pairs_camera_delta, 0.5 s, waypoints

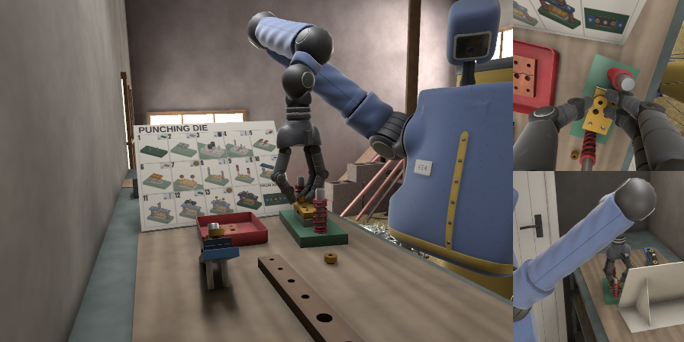R 103 56 849, 3 99 15, 91 -9 40, 18, tips 0 -21 176, 15 20 178, -15 19 178. Camera 281, -3 -99 -15

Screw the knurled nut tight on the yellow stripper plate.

position x=-1 y=+0 z=+3 rotation rx=+0.8 ry=+30.1 rz=+4.5 grip=-18 thumb thumb_x=+0 thumb_y=+19 thumb_z=-8 index index_x=+0 index_y=-16 index_z=-6 middle middle_x=+0 middle_y=-15 middle_z=-6
